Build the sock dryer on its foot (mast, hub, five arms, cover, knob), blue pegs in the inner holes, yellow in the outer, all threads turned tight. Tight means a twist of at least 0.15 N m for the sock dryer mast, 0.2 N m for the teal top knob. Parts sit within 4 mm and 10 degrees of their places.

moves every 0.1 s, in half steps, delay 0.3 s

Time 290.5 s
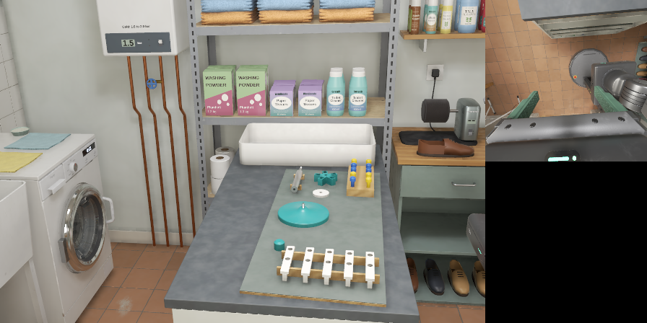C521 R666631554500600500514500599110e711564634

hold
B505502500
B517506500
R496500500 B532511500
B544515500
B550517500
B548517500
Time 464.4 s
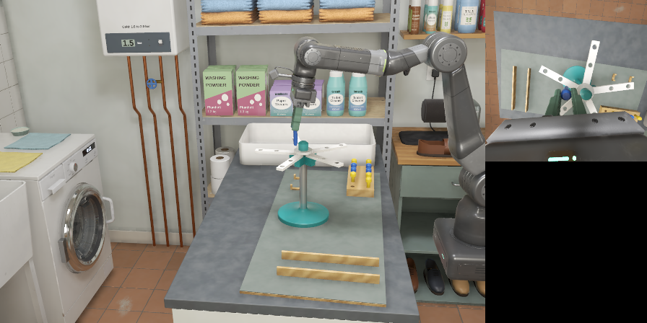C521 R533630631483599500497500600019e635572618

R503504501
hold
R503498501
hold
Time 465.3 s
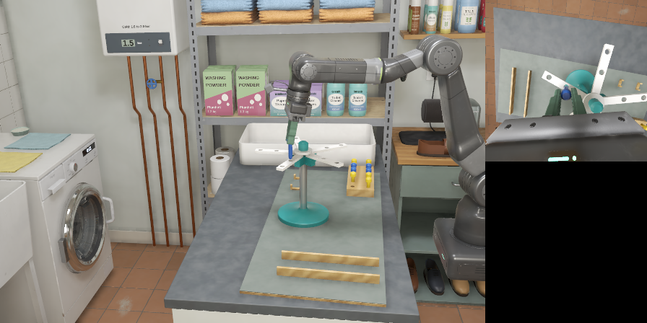C521 R531637628483598499495500600019e633573617

hold
hold
R503504498501500502500
R503510498503500501500
R504522500503500501500
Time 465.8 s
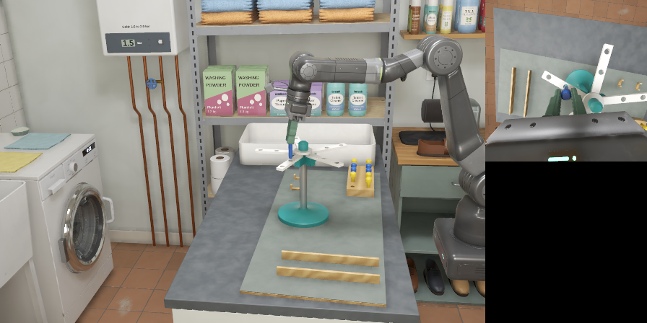C521 R531637628483598499495500600019e633573617

R503536501
R503546501
R503546501
R503536501
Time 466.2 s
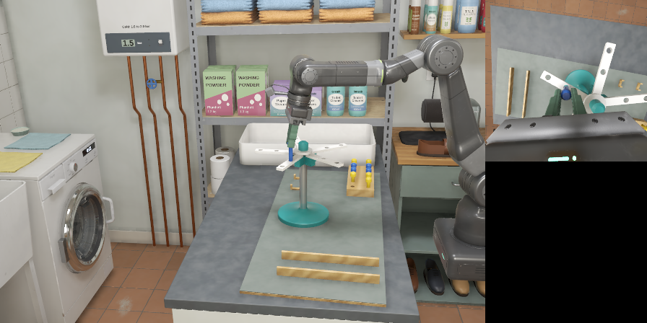C521 R531641628482598501495498600019e633573616

R503524501
R503512501
hold
hold
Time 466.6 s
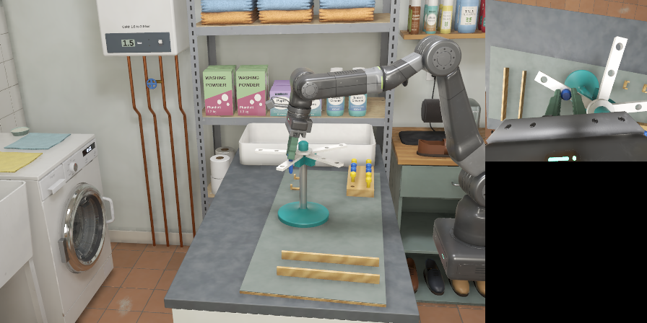C521 R531649628482598501495498600019e632574616

R503498501500500500518
hold
hold
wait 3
R503494501
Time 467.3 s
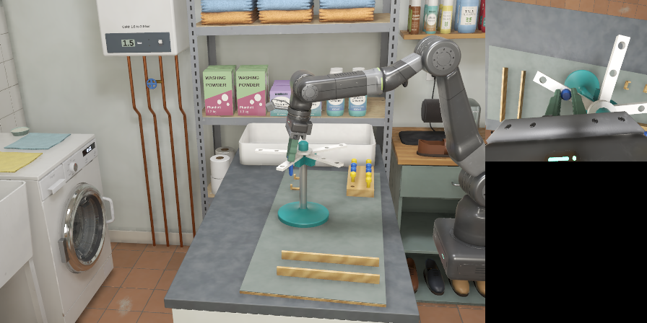C521 R531651628482598501495498600027e632574616

R502470499
R505444504
R525430529500506500500
R547432558500514500500
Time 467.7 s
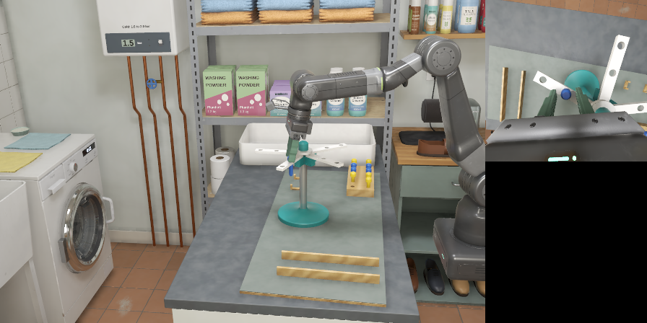C521 R531650628482598501495498600037e632574616

R566450581500520500500
R577474594500522500500
R580498599500524500500
R579518597500524500500
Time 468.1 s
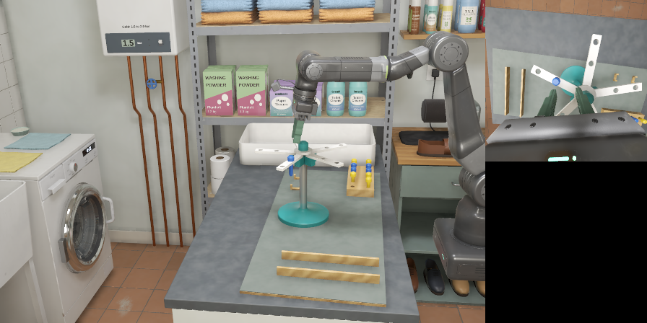C521 R538636636482598502502498600037e637571618

R576540592500524500500
R572558587500524500500
R568566583500524500500
R566570581500524500500
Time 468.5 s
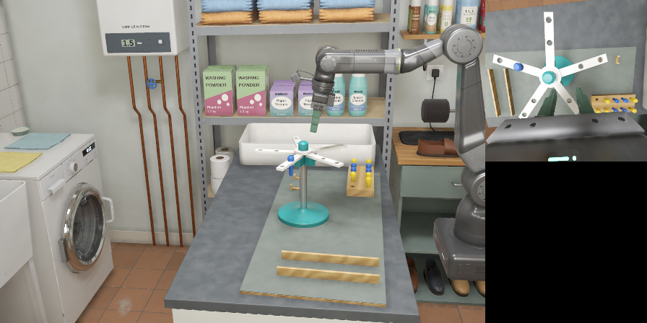C521 R554638657483598504519499598037e649568623

R566570581502524499500
R566570581502524499500
R566570581500522500500
R568570580500522500500
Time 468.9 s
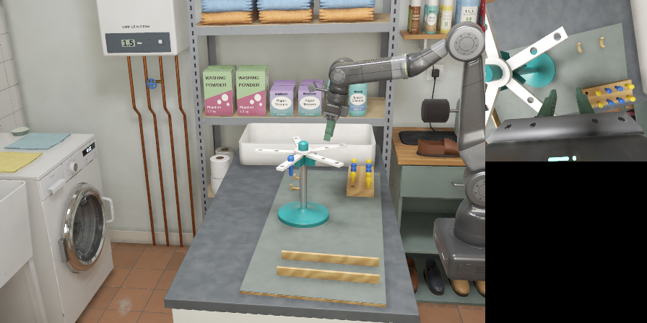C521 R569652675483598507536500593037e654567626

R569570582500524500500
R566572581500524500500
R562572574502522499500
R554570565502518499500
